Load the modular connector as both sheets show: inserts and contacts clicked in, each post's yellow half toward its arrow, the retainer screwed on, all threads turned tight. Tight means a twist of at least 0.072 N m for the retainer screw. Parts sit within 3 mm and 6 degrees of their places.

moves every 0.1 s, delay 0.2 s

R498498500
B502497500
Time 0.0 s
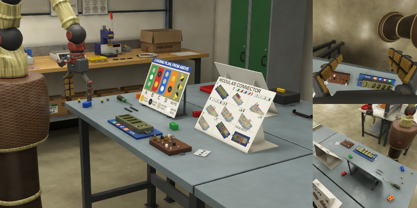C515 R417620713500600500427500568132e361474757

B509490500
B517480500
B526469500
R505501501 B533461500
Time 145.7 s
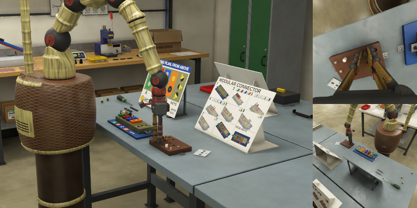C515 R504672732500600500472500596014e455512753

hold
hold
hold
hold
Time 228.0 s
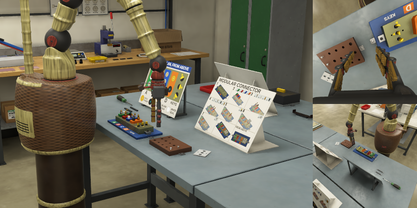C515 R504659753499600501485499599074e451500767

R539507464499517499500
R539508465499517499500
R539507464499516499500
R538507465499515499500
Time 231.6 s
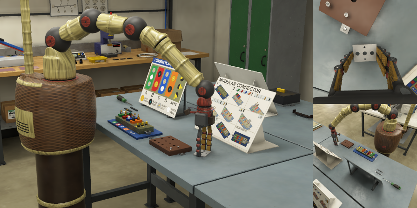C515 R553678711500600500546500589071e474547745

R498486500500501499500
R497479501
R491470508500503500500
R483466516500504500500
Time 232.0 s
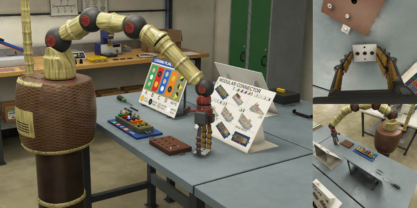C515 R553675711500600500547500588071e474544745

R473471527500506500500
R464481535500508501500
R460489539500508501500
R461489539500508501500
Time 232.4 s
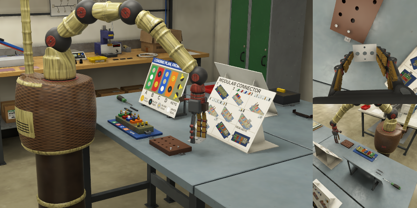C515 R545664719501600500553500585071e469529749

R461490539501508501500
R460490539501508501500
R460490539501508501500
R460489539501508501500
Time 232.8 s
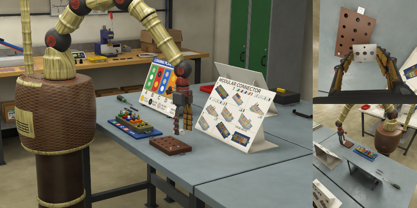C515 R529661735501600499562500578071e462514757

R460489540501508501500
R460490539500508501500
R461490539500508501500
R461490539501507500500
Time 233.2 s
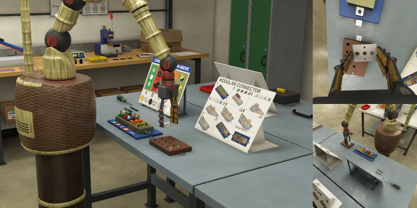C515 R513657751501600499571500570071e454503766

R460489539501507500500
R460489539501507501500
R460491539501508501500
R463496537501508501500
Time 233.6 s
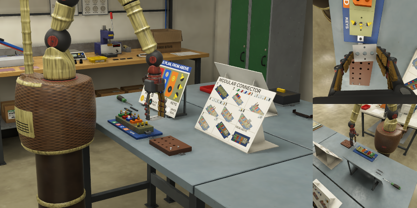C515 R496653767501600499578500562071e446494775

R472511527501506501500
R485525514501504500500
R494528505501503501500
R499518501500502500500
